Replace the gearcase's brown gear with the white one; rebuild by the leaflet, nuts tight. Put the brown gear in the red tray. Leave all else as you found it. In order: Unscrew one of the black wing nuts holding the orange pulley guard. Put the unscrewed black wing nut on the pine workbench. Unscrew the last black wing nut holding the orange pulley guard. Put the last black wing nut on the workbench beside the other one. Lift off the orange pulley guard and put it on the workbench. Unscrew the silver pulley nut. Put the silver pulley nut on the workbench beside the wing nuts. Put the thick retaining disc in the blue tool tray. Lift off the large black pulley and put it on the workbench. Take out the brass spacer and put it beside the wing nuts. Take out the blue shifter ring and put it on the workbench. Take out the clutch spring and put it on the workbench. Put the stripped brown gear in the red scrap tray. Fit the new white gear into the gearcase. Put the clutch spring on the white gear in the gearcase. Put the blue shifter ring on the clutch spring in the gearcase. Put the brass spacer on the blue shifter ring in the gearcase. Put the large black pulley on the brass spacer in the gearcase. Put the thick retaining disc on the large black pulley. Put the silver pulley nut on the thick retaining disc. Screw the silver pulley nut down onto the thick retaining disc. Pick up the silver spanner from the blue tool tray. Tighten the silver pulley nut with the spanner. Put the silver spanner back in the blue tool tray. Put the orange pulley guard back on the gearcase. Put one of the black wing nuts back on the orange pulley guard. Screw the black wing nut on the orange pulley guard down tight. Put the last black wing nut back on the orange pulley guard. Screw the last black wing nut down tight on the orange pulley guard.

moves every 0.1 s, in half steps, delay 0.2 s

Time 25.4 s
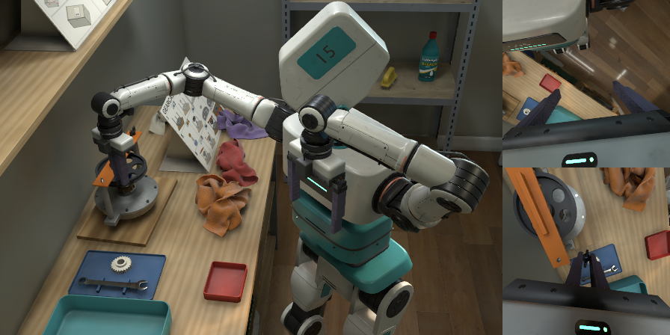C537 R390774592500600500570500429017e444714644 L523722496500600500560500420128e585672459

R540590485498562500500
R540592487498560500500
R540592487498560500500
R538592487498556500500
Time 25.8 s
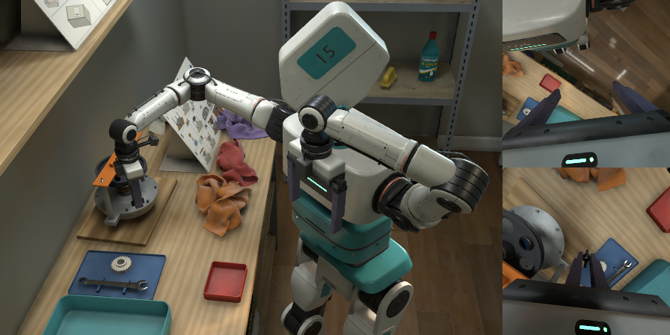C537 R399795589500600500530500405017e445720648 L523721497500600500560500420128e585672459

R534592489500552500500
R528594491500544500500
R522590492498536500500
R516572494498524500500e494526494
